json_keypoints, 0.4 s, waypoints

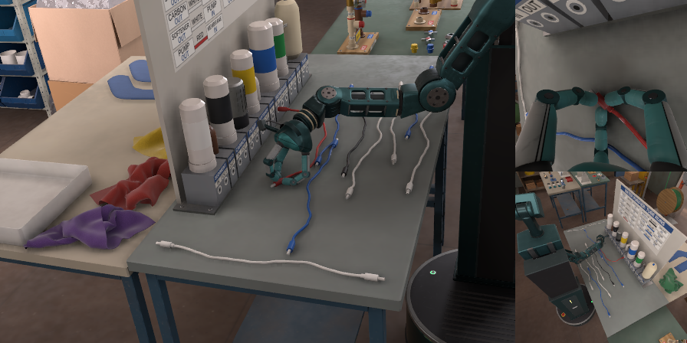R 374 -519 7, 50 -28 -82, -72 40 -57, 14, tips 0 -15 137, 13 8 137, -14 8 137. Base. Camera 1656 18 850, -79 -36 -50, -35 93 -12
{"arm": {"points": [314.0, -485.3, 105.5, 386.1, -525.7, 16.9, 361.7, -512.1, -2.7], "thumb": [0.0, -14.6, 136.5], "index": [13.1, 7.6, 136.9], "middle": [-14.1, 8.1, 136.5]}, "base": [0.0, 0.0, 0.000]}

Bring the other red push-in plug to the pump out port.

{"arm": {"points": [314.4, -485.3, 101.1, 381.4, -522.8, 8.4, 367.1, -514.9, -3.1], "thumb": [0.0, -3.2, 128.4], "index": [-3.2, -1.6, 123.3], "middle": [2.1, -1.0, 123.9]}}
